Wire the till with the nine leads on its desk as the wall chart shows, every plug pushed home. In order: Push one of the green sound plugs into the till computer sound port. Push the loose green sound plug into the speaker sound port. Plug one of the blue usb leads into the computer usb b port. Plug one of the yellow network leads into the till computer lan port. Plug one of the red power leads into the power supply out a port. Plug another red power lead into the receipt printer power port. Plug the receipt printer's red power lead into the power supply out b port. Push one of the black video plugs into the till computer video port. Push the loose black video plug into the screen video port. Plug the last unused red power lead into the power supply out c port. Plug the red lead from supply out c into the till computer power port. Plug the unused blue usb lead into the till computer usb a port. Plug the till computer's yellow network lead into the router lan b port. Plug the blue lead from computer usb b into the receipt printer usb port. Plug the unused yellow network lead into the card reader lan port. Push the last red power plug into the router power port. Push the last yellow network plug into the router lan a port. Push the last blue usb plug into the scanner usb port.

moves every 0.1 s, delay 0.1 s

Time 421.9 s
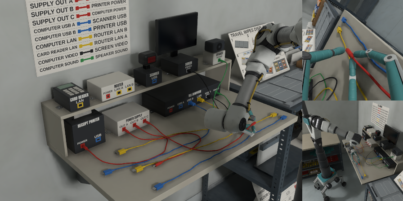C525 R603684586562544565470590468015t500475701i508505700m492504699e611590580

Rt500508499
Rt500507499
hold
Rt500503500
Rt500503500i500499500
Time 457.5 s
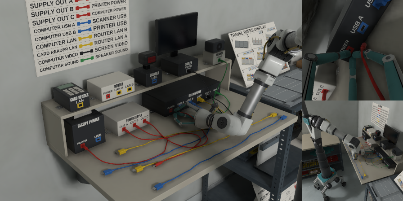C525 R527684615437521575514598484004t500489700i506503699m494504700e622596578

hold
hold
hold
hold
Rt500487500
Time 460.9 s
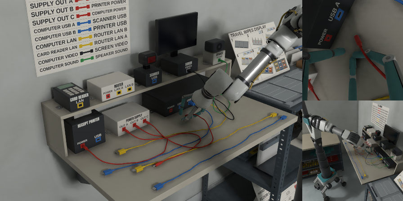C525 R534686606460579547550562440013t500476700i506503699m494504700e635574583

R490498476
R496499476
R500499479
R502499486
hold
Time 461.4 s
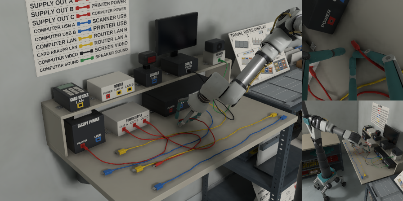C525 R530686596460579547550562440013t500476700i506503699m494504700e630577583

hold
hold
Rt500484500i508505500m493504500
hold
hold
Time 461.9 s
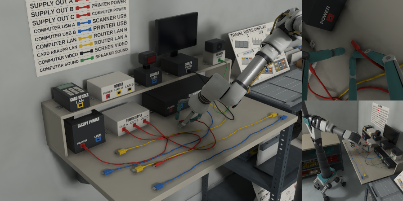C525 R530686595460579547551562440017t500472700i507504699m493504699e630577583

hold
hold
hold
hold
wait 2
R502498499497499497500
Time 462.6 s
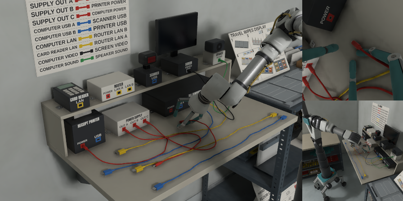C525 R530686595460579547551562440035t500460700i514508699m487508700e630577583

R505497500494499494500
R508496501490499491500
R509495501487499489500
R509495502485499487500
R508494503485498486500
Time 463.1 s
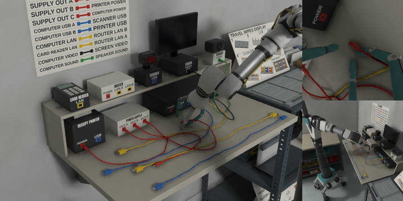C525 R534686596471589534559545433035t500460700i514508699m487508700e631573583

R505494505485498486500
R504494506485498486500
R503494506485499487500
R502494505487499488500
R502495504490499490500
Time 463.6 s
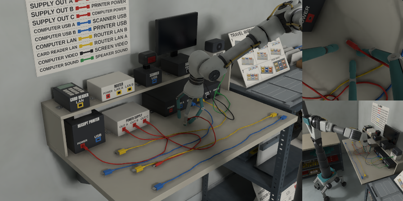C525 R536685597489599512567516427035t500460700i514508699m487508700e626570584

R501495502492499492500
hold
hold
hold
hold
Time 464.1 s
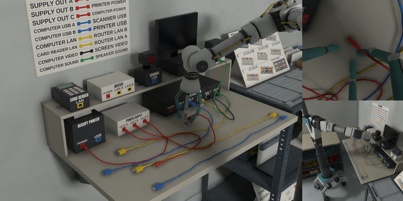C525 R537684598495600505568507427035t500460700i514508699m487508700e622569584

hold
R501499499
hold
hold
Ri515509500
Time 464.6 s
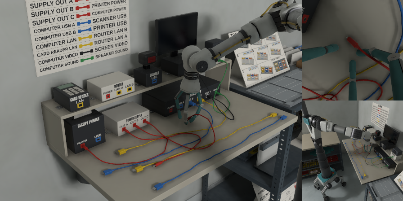C525 R537684598496600505568507427035t500460700i514508699m487508700e622569584

Ri521512502
Ri521512501
Ri521512500
Ri516509499
hold
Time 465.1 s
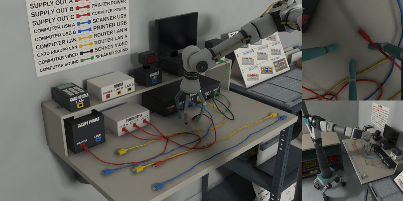C525 R537684598496600505568507427056t500460700i542524701m487508700e622569584

Ri504502499
hold
hold
hold
hold
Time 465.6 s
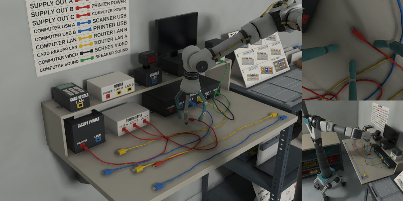C525 R537684598496600505568507427061t500460700i548528700m487508700e622569584

hold
hold
hold
hold
hold
